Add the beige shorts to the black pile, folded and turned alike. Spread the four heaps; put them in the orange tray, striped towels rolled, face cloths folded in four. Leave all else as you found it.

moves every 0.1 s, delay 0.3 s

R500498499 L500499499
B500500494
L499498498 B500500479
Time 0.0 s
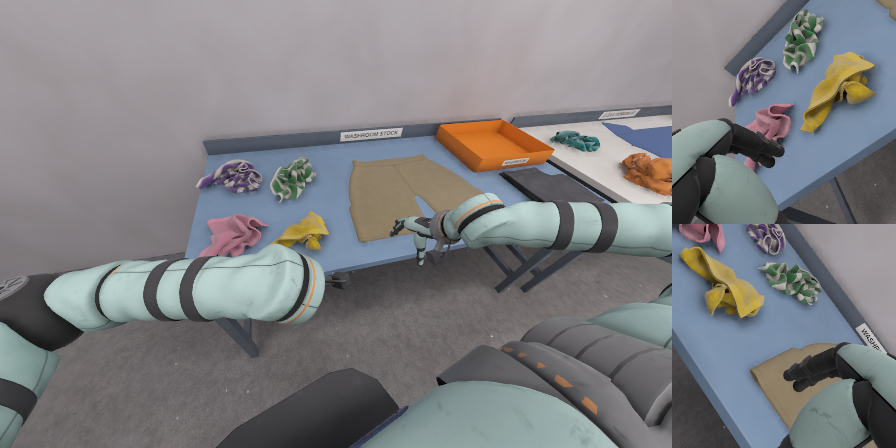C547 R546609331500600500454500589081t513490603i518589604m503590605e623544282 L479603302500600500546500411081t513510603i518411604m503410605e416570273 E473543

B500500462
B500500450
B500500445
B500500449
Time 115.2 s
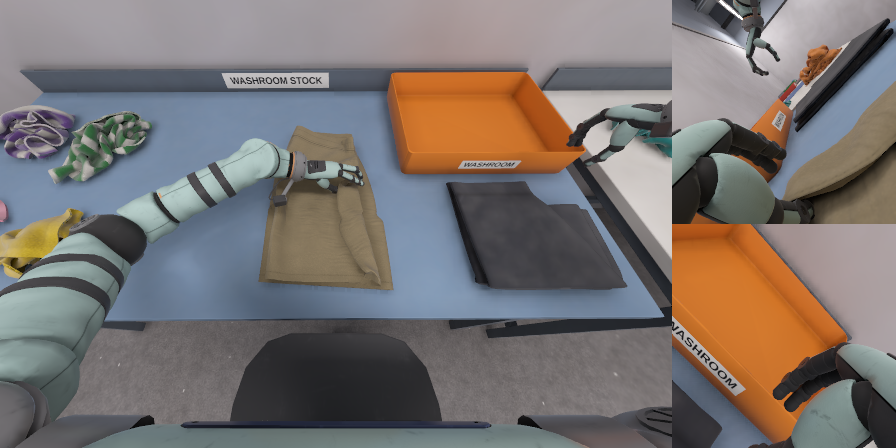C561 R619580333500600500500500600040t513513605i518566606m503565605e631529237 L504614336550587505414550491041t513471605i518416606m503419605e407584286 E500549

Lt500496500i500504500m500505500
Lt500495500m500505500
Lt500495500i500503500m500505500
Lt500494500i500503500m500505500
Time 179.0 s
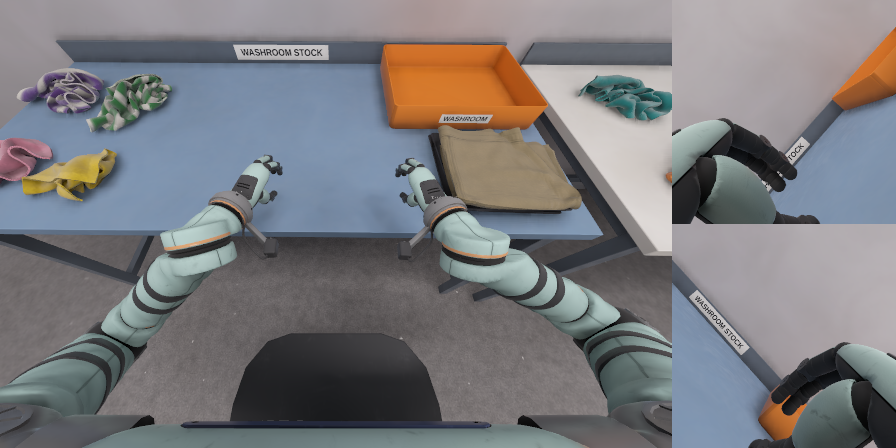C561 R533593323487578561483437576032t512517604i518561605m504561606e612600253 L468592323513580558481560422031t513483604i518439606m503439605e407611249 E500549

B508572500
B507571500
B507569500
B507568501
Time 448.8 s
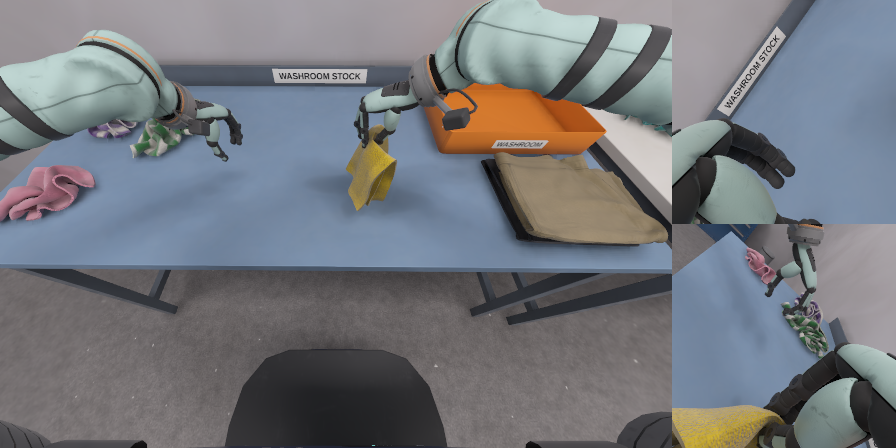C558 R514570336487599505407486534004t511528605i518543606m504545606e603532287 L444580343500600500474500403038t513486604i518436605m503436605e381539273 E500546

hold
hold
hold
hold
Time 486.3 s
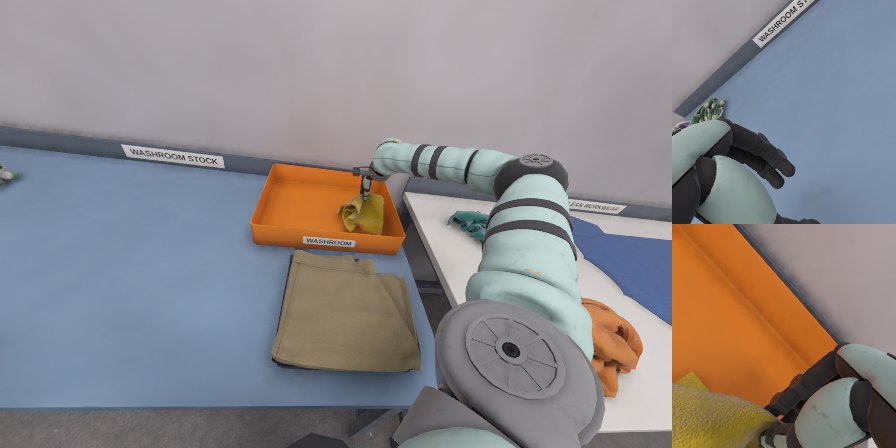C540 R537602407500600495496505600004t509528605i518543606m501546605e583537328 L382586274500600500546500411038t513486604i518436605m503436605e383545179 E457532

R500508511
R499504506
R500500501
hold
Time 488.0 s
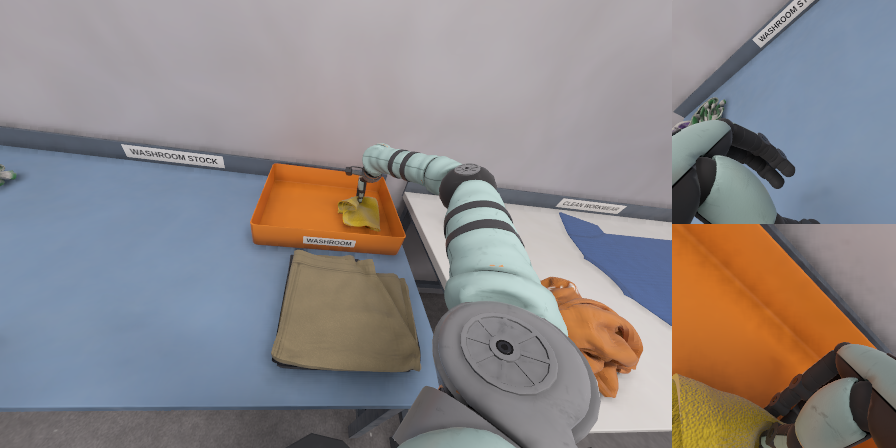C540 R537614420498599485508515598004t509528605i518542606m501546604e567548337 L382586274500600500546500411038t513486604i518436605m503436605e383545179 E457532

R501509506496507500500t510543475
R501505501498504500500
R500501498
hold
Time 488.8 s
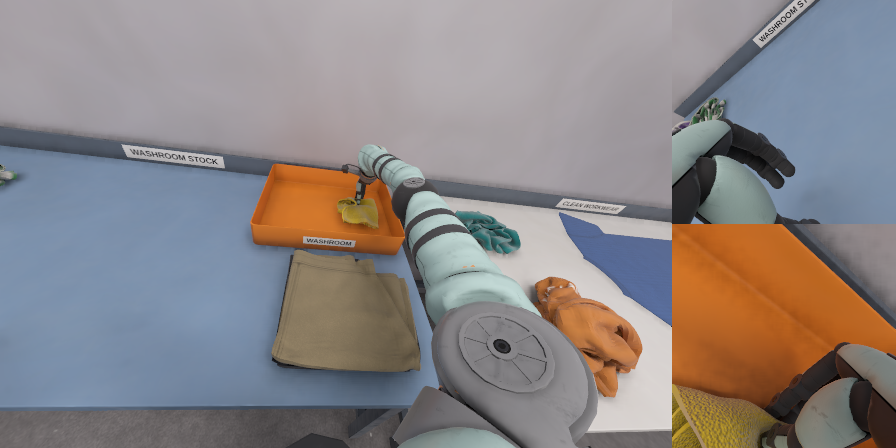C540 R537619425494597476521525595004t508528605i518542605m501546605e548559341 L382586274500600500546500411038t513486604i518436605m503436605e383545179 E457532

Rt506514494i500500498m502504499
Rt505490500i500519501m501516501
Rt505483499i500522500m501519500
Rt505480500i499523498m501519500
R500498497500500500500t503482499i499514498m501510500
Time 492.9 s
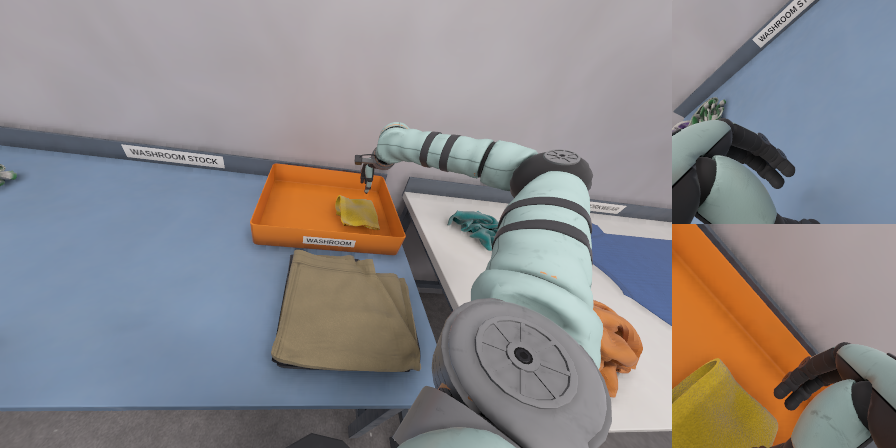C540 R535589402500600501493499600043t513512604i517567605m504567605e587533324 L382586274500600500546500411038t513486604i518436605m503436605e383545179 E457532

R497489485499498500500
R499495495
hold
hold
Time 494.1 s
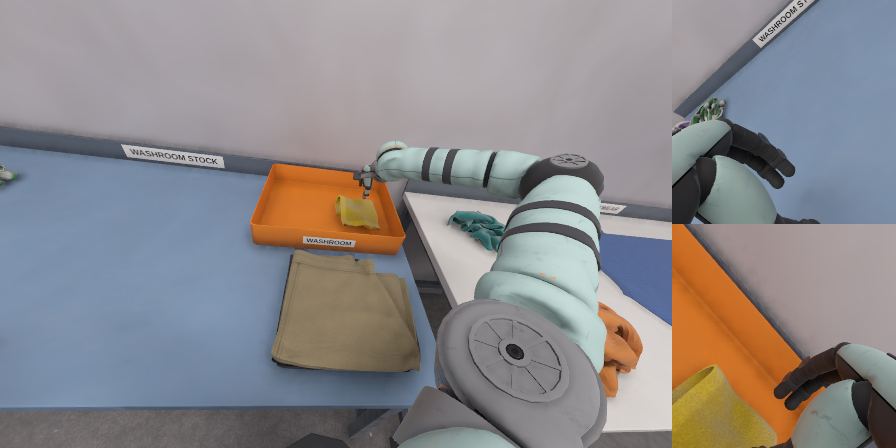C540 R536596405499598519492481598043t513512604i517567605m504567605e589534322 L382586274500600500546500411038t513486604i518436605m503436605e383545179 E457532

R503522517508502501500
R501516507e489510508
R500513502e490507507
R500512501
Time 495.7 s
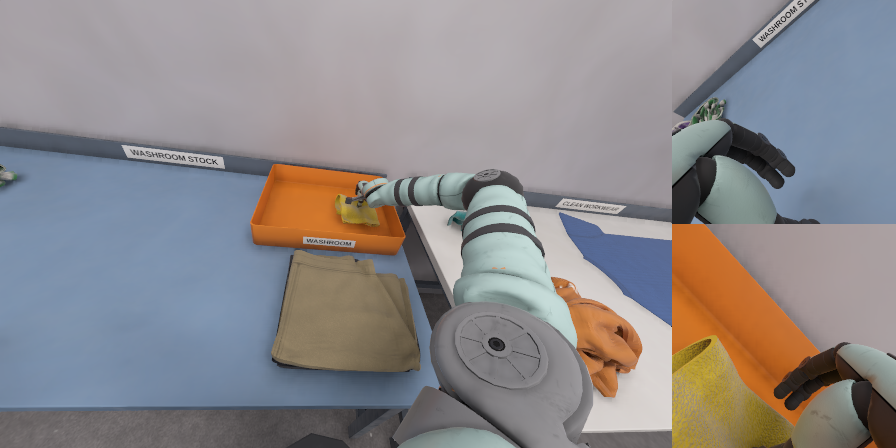C540 R537617424498593537497463593043t513512604i517567605m504567605e577547333 L382586274500600500546500411038t513486604i518436605m503436605e383546179 E457532

R500499503
hold
hold
R500498495
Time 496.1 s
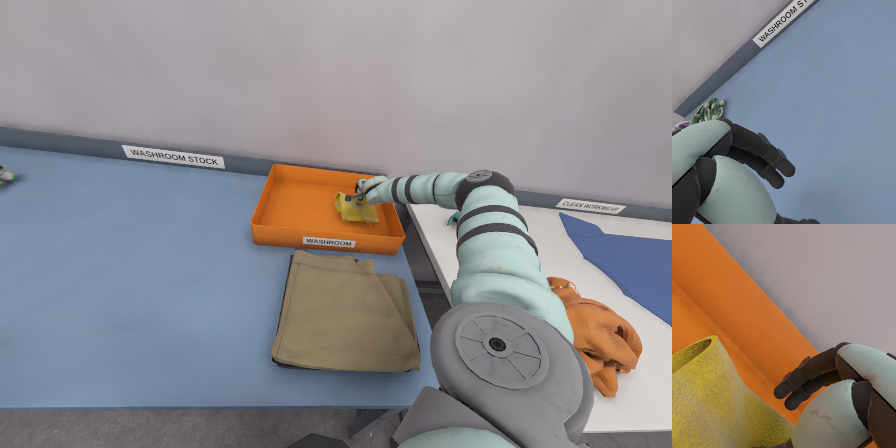C540 R537617427498593537497463593043t512512604i517567605m504567605e574548334 L382586274500600500546500411038t513486604i518436605m503436605e383546179 E457532

R501498491t501501500
R501498489
R500498488
R500498489t500498500
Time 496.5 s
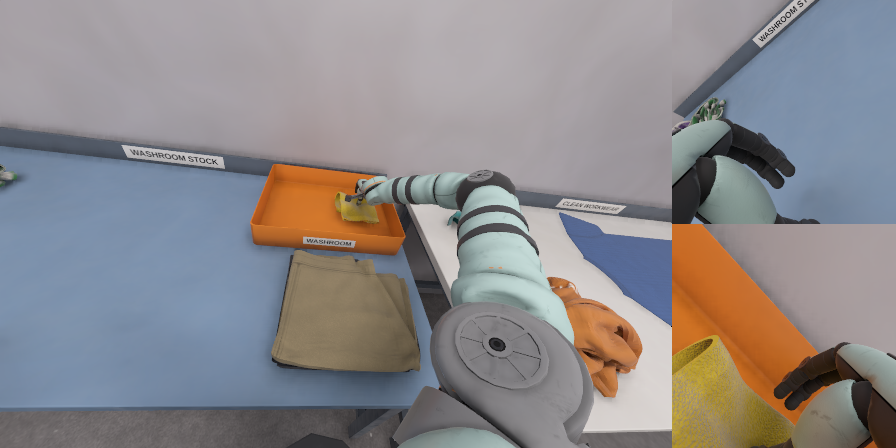C540 R537617426498593537497463593042t513513604i517567605m504567605e575548334 L382586274500600500546500411038t513486604i518436605m503436605e383546179 E457532

R501498489
R501499489
R501499489t500498500
R500498489t500498500
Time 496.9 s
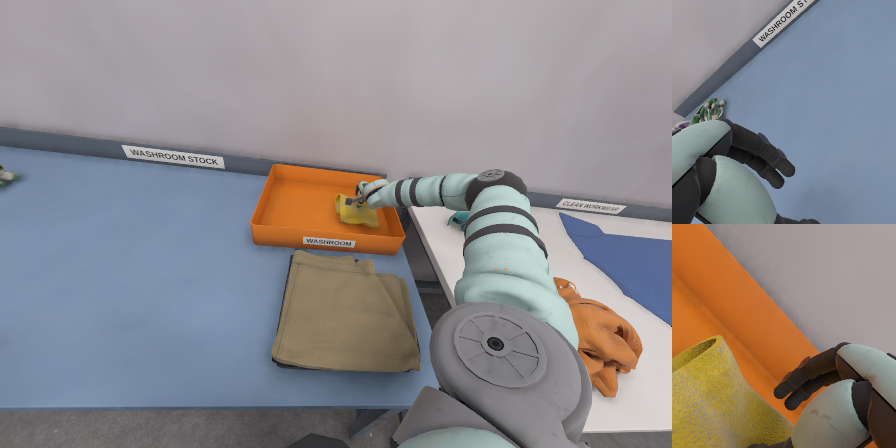C540 R537616422498593537497463593041t513513604i517567605m504567605e578547333 L382586274500600500546500411038t513486604i518436605m503436605e383546179 E457532

R500497490
R501494493t500497500
R500490497
R500487499
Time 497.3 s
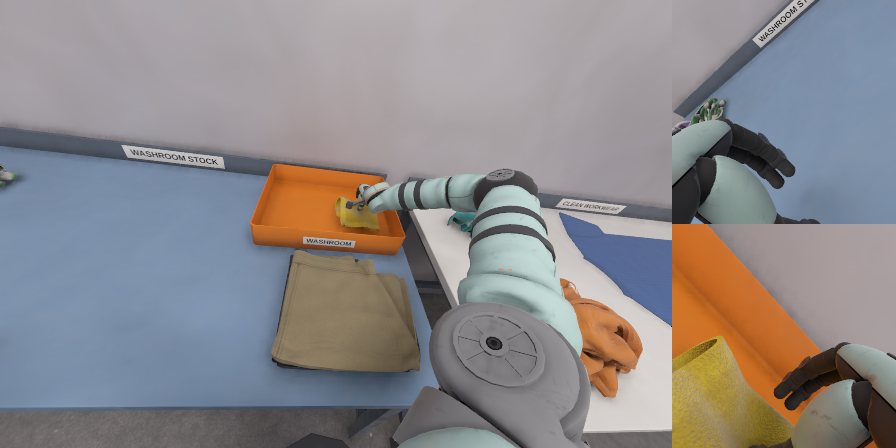C540 R538616417498593537497463593042t513513604i517567605m504567605e580545331 L382586274500600500546500411038t513486604i518436605m503436605e383546179 E457532

R501488499499500500500t499500500
R501491501493500499500t500501500
R500494503487500499500
R499495503484500500500t500501500
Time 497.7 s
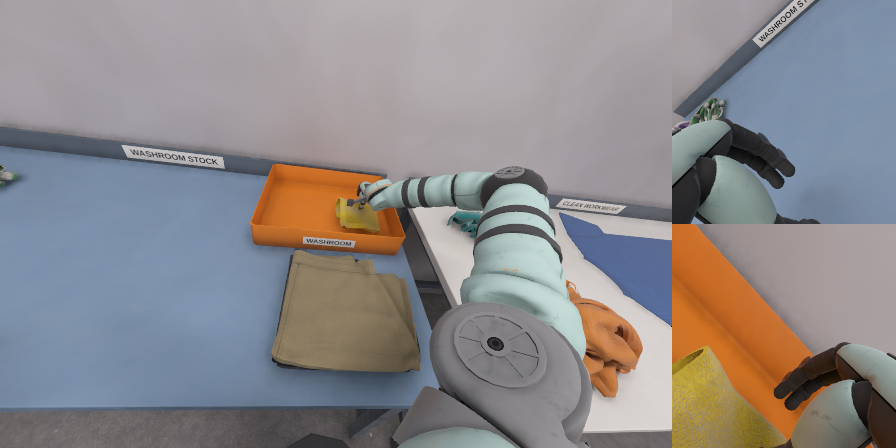C540 R538613416498593537497463593044t513510604i517567605m504567605e582543330 L382586274500600500546500411038t513486604i518436605m503436605e383546179 E457532

R500495503484500500500
R500495503484500499500
R500495503484500499500
R500495502484500499500
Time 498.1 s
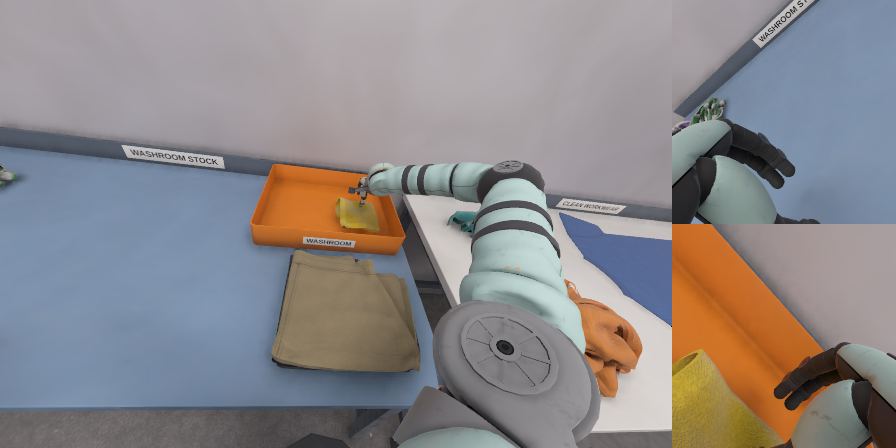C540 R538611417499598518497482598043t513511604i517567605m504567605e580541331 L382586274500600500546500411038t513486604i518436605m503436605e383546179 E457532

R499495502484500499500e475506511
R499496503484500500500e470510512
R499496502485500500500e468513512
R500497500491499500500
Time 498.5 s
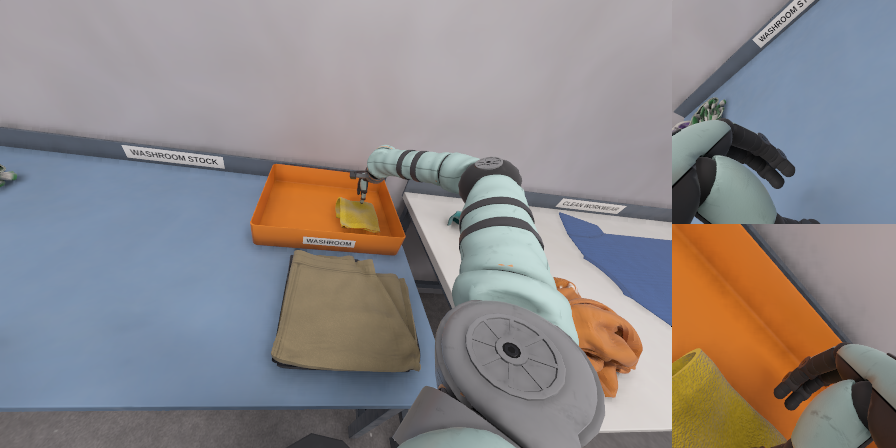C540 R538610418501600493497507600043t513511604i517567605m504567605e573542334 L382586274500600500546500411038t513486604i518436605m503436605e383545179 E457532

hold
R500497498
hold
hold
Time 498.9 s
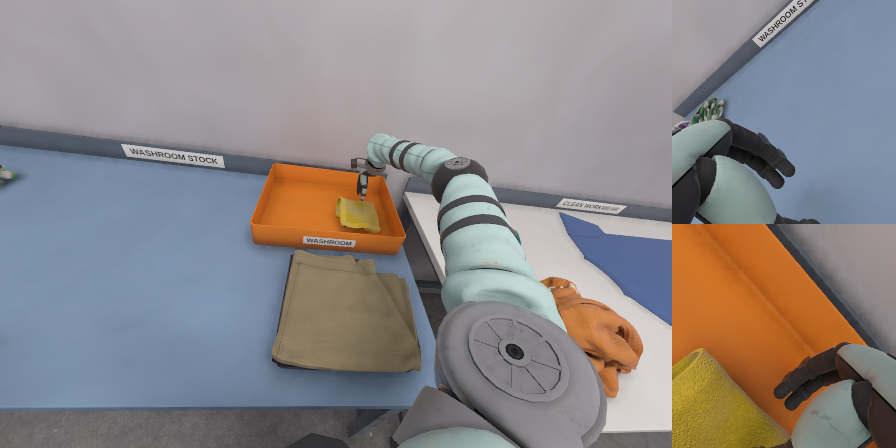C540 R538609419501597476495524597043t513511604i517567605m504567605e563546338 L382586274500600500546500411038t513486604i518436605m503436605e383545178 E457532

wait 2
R500498498
hold
R500498498
hold
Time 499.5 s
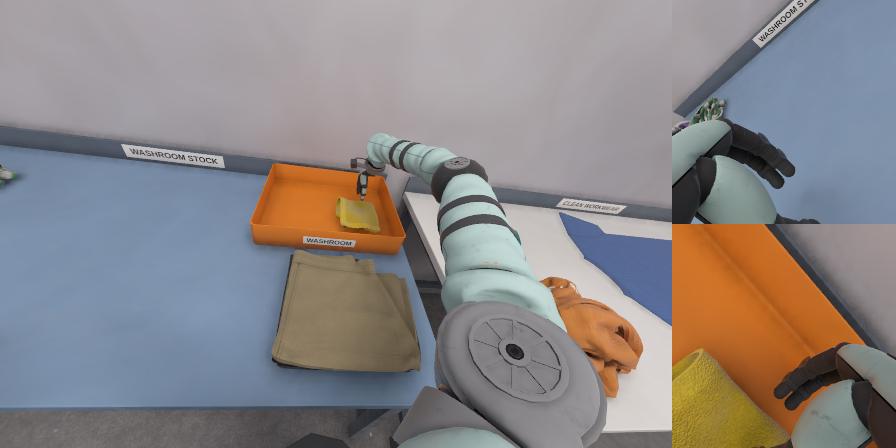C540 R538609419501597476495524597043t513511604i517567605m504567605e563546338 L382586274500600500546500411038t513486604i518436605m503436605e383545178 E457532

hold
R499504498t500497500i500503500m500504500
R499509499
R499511499m500503500
R499511499
R499511499
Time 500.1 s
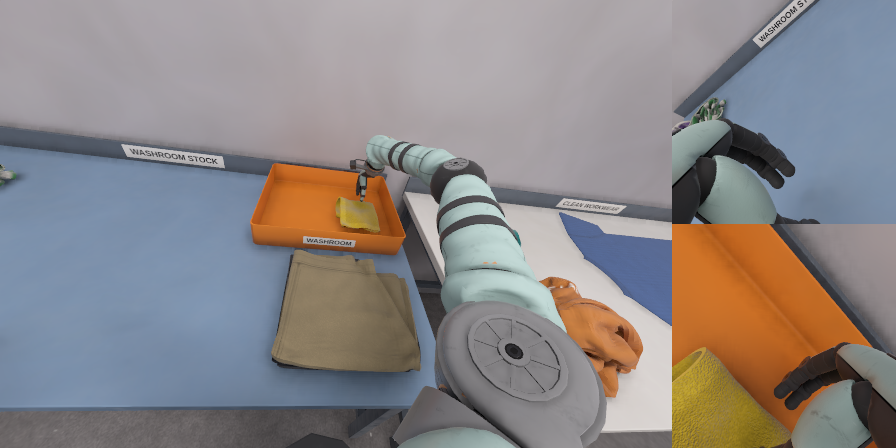C540 R538611419501597476496524597045t513510604i517568605m504568605e562546338 L382586274500600500546500411038t513486604i518436605m503436605e383545179 E457532

R499510499
R499508498
R500504498
R500502497
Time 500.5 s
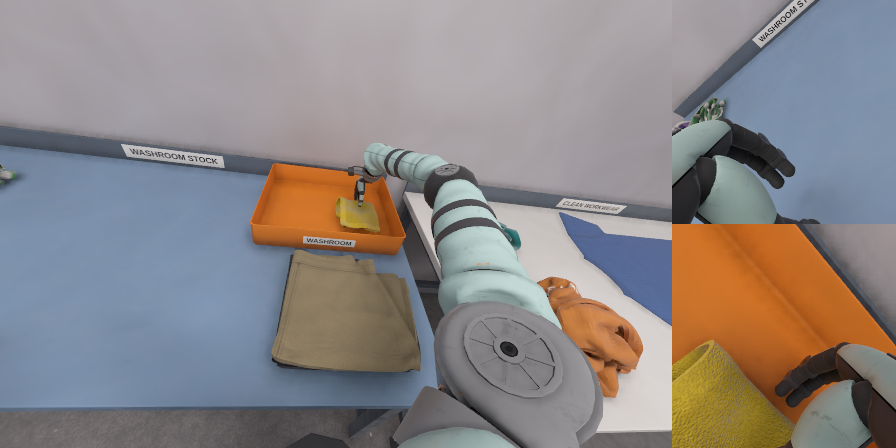C540 R537616419501597476495524597049t513509604i517570605m504570605e561550339 L382586274500600500546500411038t513486604i518436605m503436605e383545178 E457532

R500503497
R500503497
R500503497
hold
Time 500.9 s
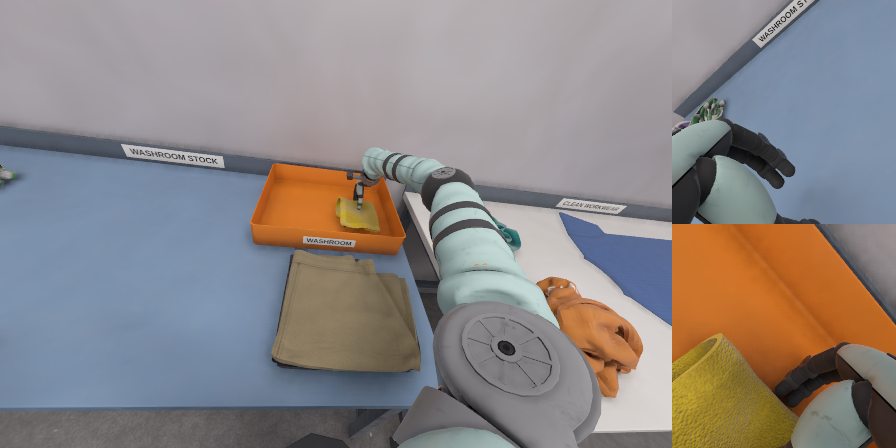C540 R537619419501597476496524597049t513509604i517570605m504570605e560551339 L382586274500600500546500411038t513486604i518436605m503436605e383545178 E457532

Ri500501500
hold
hold
Rt500505500i500495500m500495500
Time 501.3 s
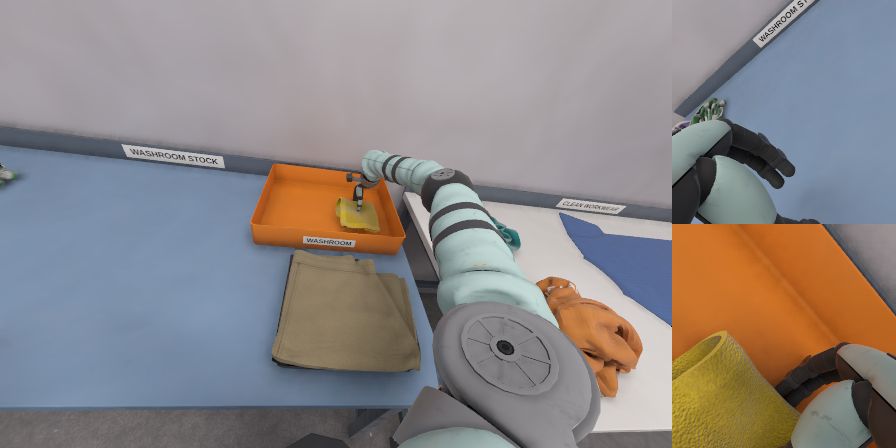C540 R537621419501597476496524597049t513509604i517570605m504570605e560552339 L382586274500600500546500411038t513486604i518436605m503436605e383545179 E457532

hold
Rt500505500m500495500
Rt500505500i500495500m500495500
Ri500495500m500495500
Rt500504500m500495500
Rt500504500i500495500m500495500
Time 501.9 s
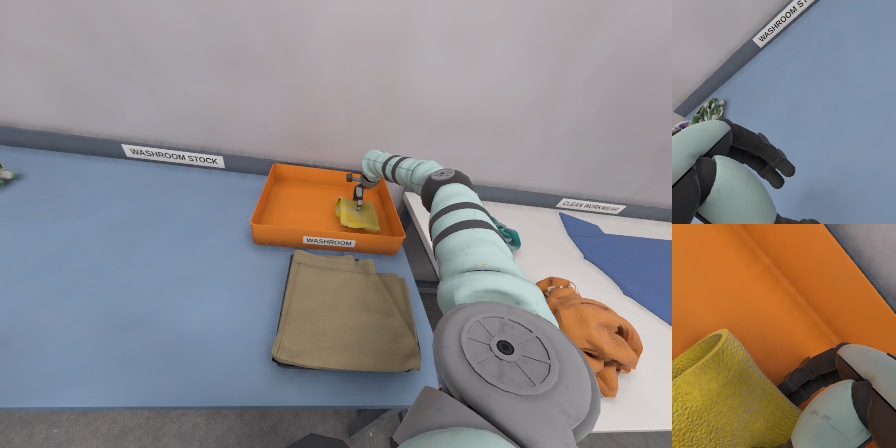C540 R537621419501597476496524597041t513512604i517566605m504565605e560552339 L382586274500600500546500411038t513486604i518436605m503436605e383545179 E457532

Rt500505500i500496500m500495500
Ri500496500m500495500
Rt500505500i500495500m500495500
Rt500506500m500495500
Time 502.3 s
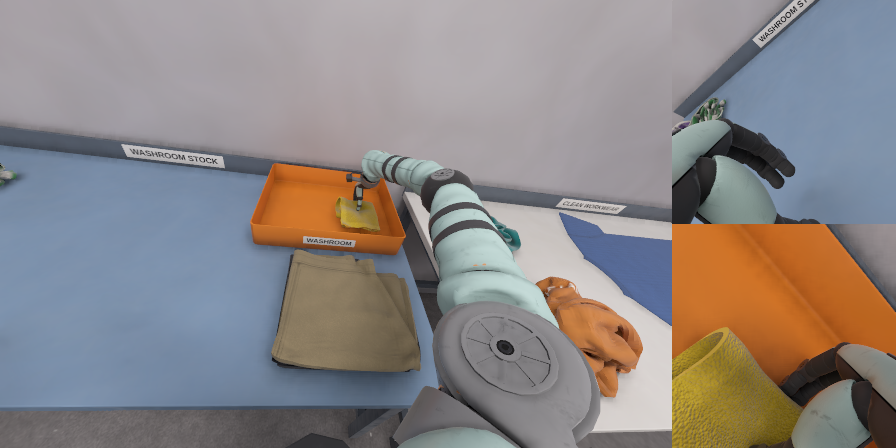C540 R537621419501597476496524597034t512514605i517560605m504559605e560552339 L382586274500600500546500411038t513486604i518436605m503436605e383545179 E457532

Ri500495500m500495500
Rt500507500i500495500m500495500
Rt500507500i500495500m500495500
Rt500508499i500495500m500495500
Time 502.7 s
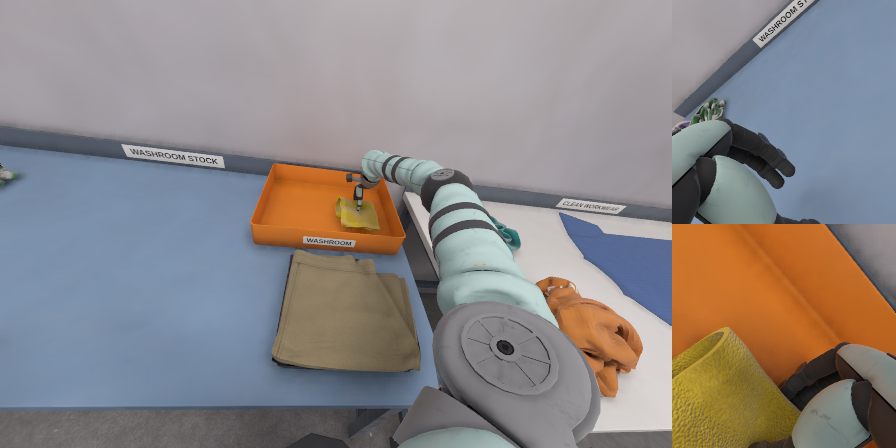C540 R537621419501597476496524597026t512516605i517555605m504554605e560552339 L382586274500600500546500411038t513486604i518436605m503436605e383545179 E457532

Rt500504499i500495500m500494500
Ri500495500m500494500
Ri500494500m500494500
Ri500494499m500494499
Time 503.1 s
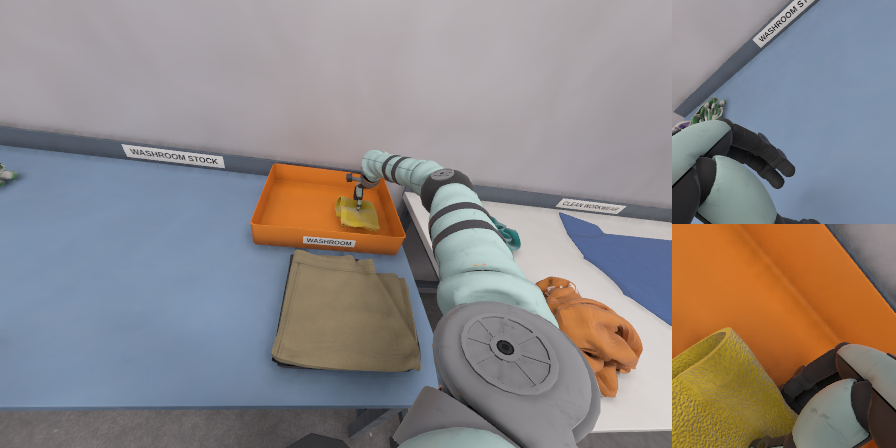C540 R537621419501597476496524597018t512519605i517550606m504549606e560552339 L382586274500600500546500411038t513486604i518436605m503436605e383545179 E457532

Ri500493499m500493499
Ri500494499m500494499
Ri500495499
Rt501513498i499494498m500496498
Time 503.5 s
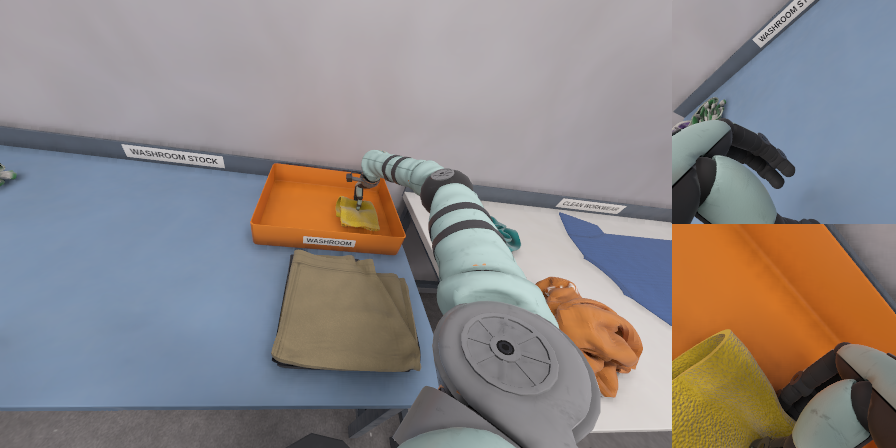C540 R537621419501597476496524597014t512518605i518544606m504543606e560552339 L382586274500600500546500411038t513486604i518436605m503436605e383545179 E457532

Rt503528491i498486493m501492494
Rt505541482i497477486m501487491
Rt506542479i497476485m501486491
Rt506540480
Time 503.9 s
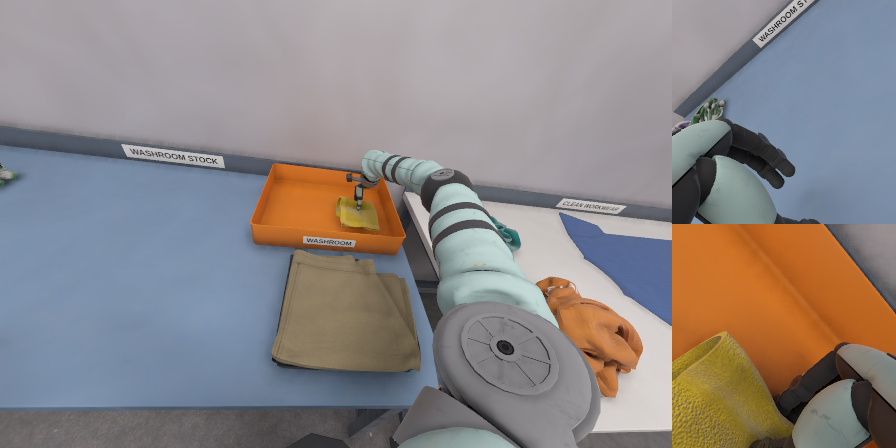C540 R537621419501597476496524597010t512518605i517541605m503540606e560552339 L382586274500600500546500411038t513486604i518436605m503436605e383545179 E457532

hold
Rt506540480i496476485m501485491
hold
Rt506541479i496475484
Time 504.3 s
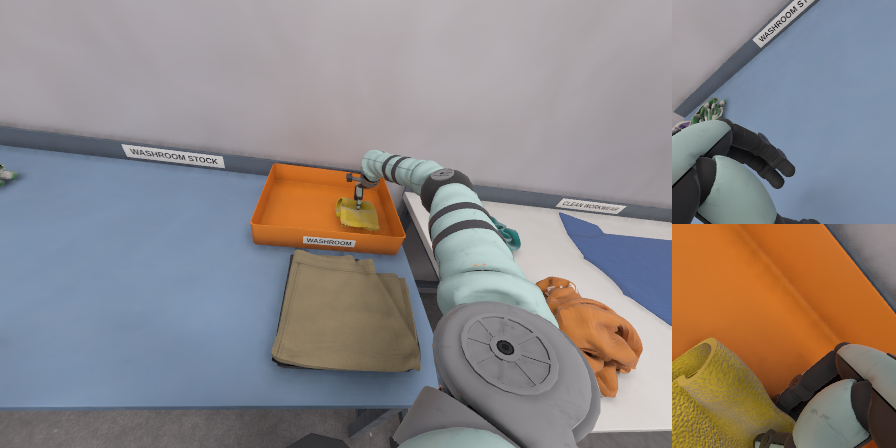C540 R537621419501597476496524597005t512523604i518540605m503540606e560552339 L382586274500600500546500411038t513486604i518436605m503436605e383545179 E457532

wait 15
R501493496501500500500
R501486495502500500500
R501482494503500500500
R501481494504500500500
R500481494503500500500i496474483
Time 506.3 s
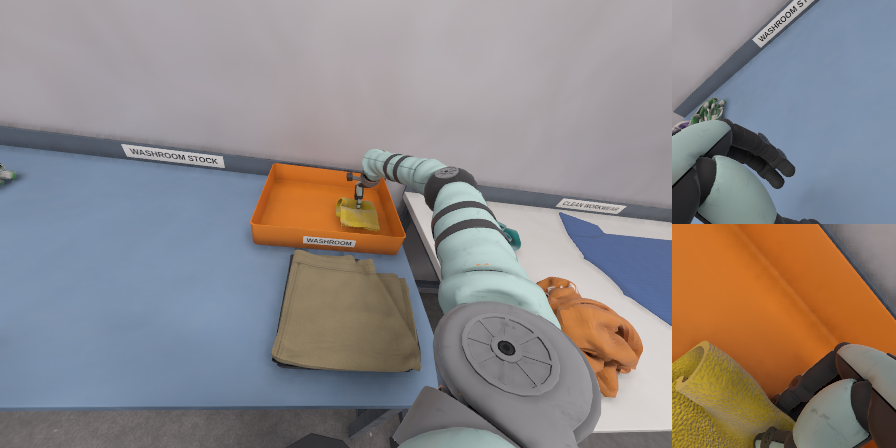C540 R537619418501597477496523597004t512523604i518540605m504540606e562551338 L382586274500600500546500411038t513486604i518436605m503436605e383545179 E457532

R500481494503500500500
R500481491503500500500
R501481487503500501500
R501480485503500501500
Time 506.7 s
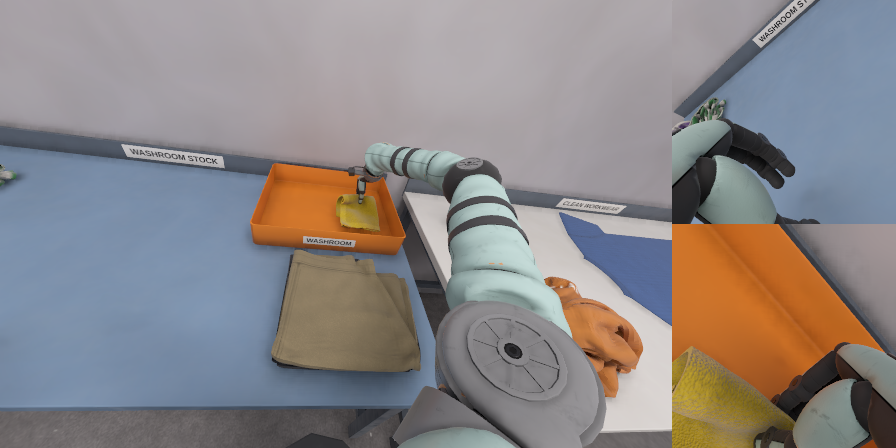C540 R537612416501598482496518598004t512524604i518540605m504540606e567545336 L382586274500600500546500411038t513486604i518436605m503436605e383545179 E457532

R501479485503500500500
R501479486503500500500
R500480486503500500500
R501480486503500500500
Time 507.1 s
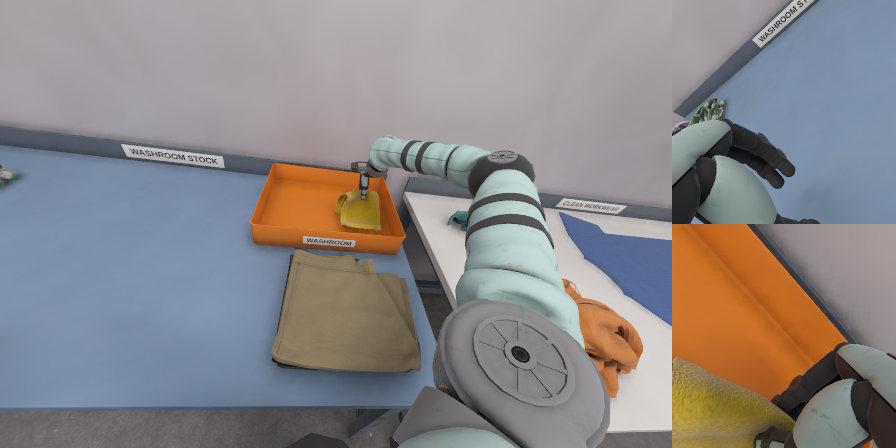C540 R537604412500599487496513599004t512524604i518540605m504540606e575539333 L382586274500600500546500411038t513486604i518436605m503436605e383545179 E457532

R501480486503500500500
R501479483503500500500
R500478480504500501500
R501479478504500501500
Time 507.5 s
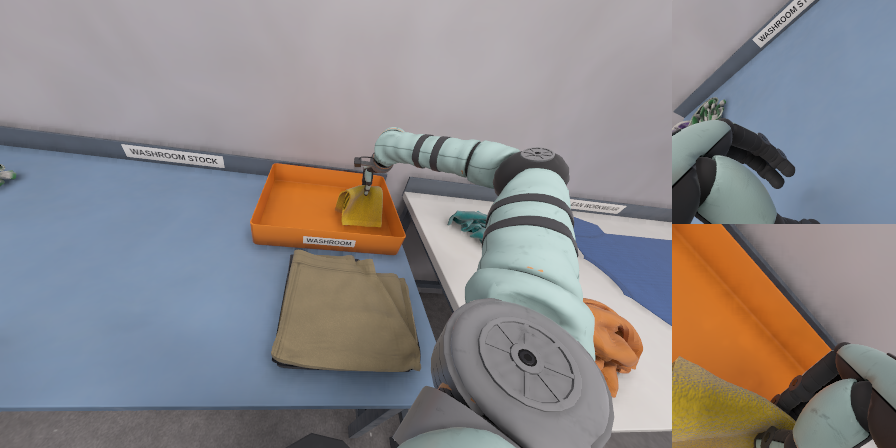C540 R538595406500600492496508600004t512524604i518540605m504540606e582535328 L382586274500600500546500411038t513486604i518436605m503436605e383545179 E457532

R501480480504500500500
R501487488m501484490
R500495495
hold
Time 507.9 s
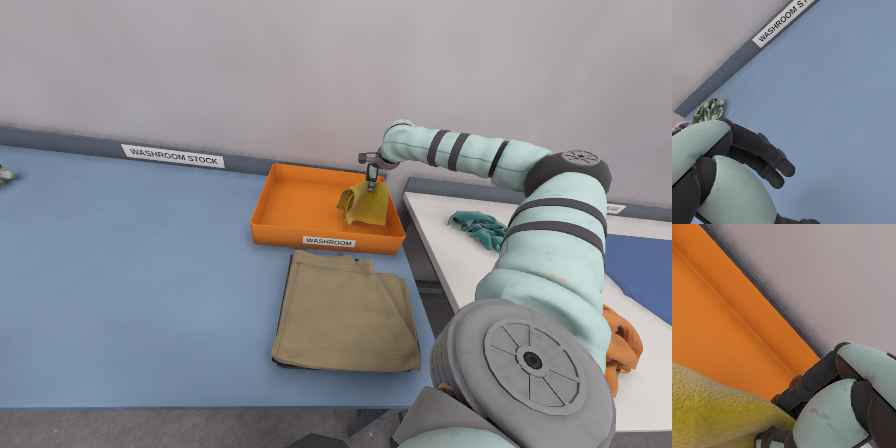C540 R538587398500600499496501600004t512524604i518540605m504541606e589532322 L382586274500600500546500411038t513486604i518436605m503436605e383545179 E457532

hold
hold
hold
hold
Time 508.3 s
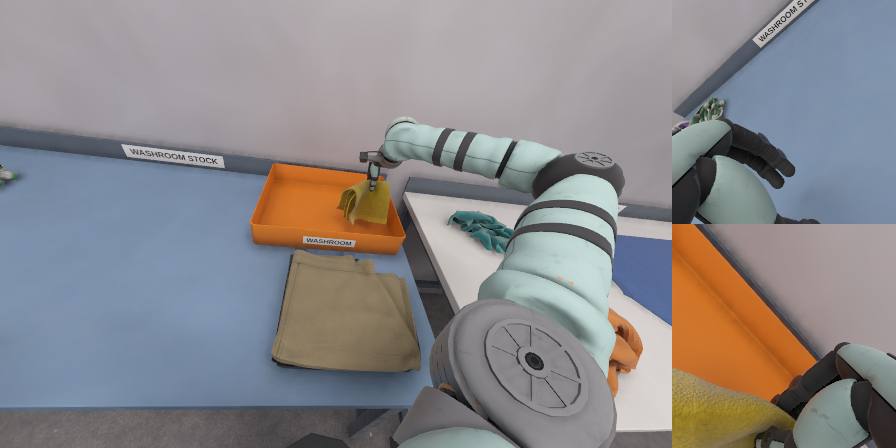C540 R538585396500600500496500600004t512524604i518540605m504541606e592531320 L382586274500600500546500411038t513486604i518436605m503436605e383545179 E457532

hold
hold
hold
hold
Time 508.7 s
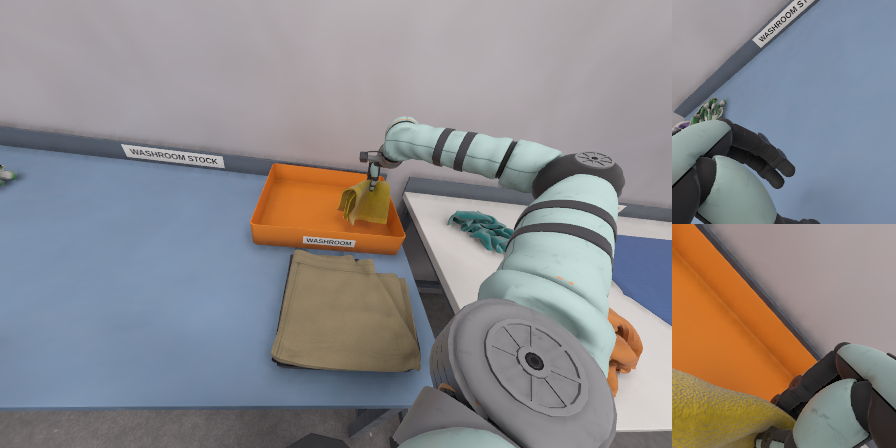C540 R538585396500600500496500600004t512524604i518540605m504541606e592531320 L382586274500600500546500411038t513486604i518436605m503436605e383545179 E457532

hold
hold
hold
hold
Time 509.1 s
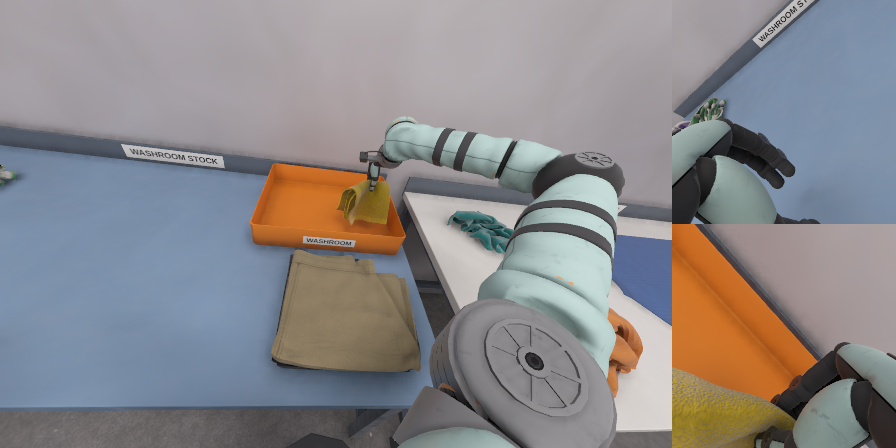C540 R538585396500600500496500600004t512524604i518540605m504541606e592531320 L382586274500600500546500411038t513486604i518436605m503436605e383545179 E457532

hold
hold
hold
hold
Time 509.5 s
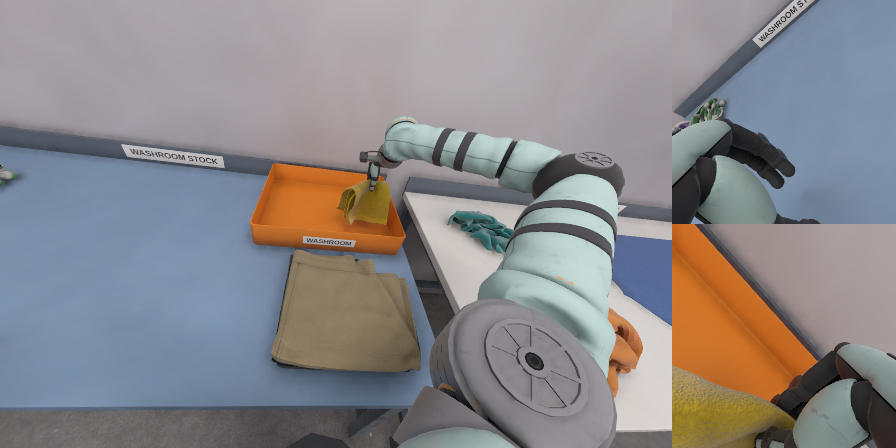C540 R538585396500600500496500600004t512524604i518540605m504541606e592531320 L382586274500600500546500411038t513486604i518436605m503436605e383545179 E457532

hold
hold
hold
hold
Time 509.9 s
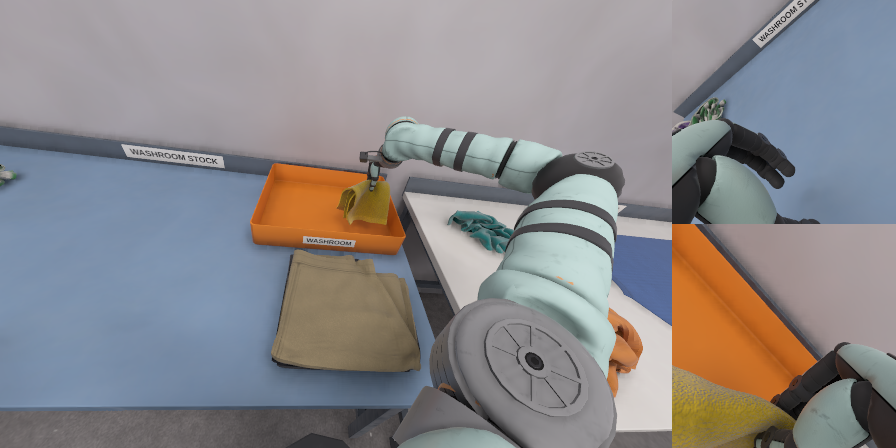C540 R538585396500600500496500600004t512524604i518540605m504541606e592531320 L382586274500600500546500411038t513486604i518436605m503436605e383545179 E457532

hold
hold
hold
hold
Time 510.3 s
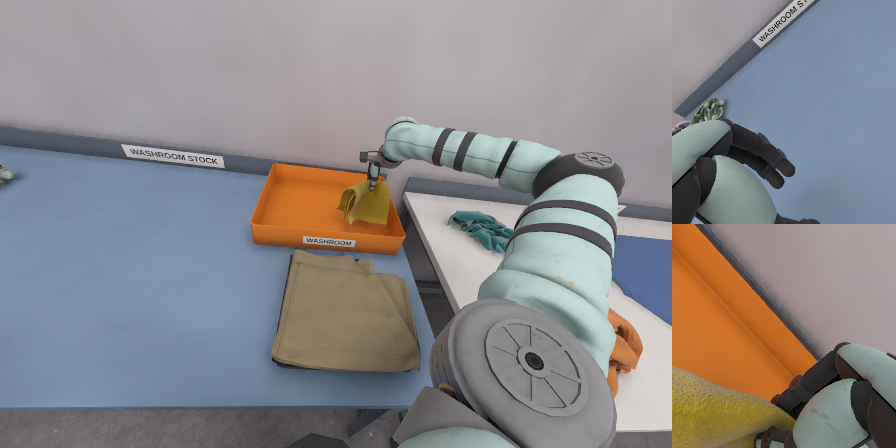C540 R538585396500600500496500600004t512524604i518540605m504541606e592531320 L382586274500600500546500411038t513486604i518436605m503436605e383545179 E457532

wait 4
R500505496
R500513493
R501515492
R501514493
R501514498
